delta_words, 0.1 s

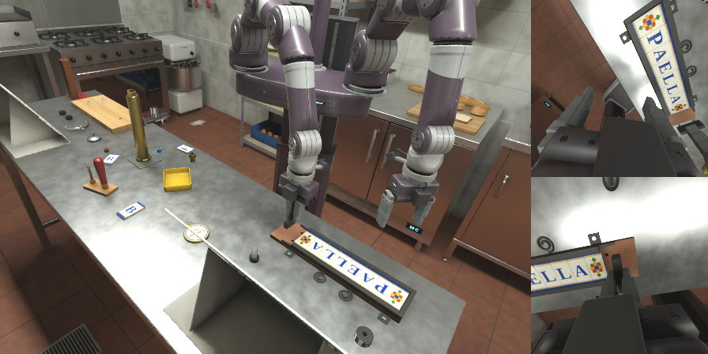R 114 562 659, 0 100 1, -74 -1 67, 13. L 365 498 588, 0 100 0, -99 0 -14, 86. Base. Camera 639, 3 55 83, 100 -6 0

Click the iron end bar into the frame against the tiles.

R right 12 down 12 near 12 tipaway 0 close 6 L right 0 B500500500
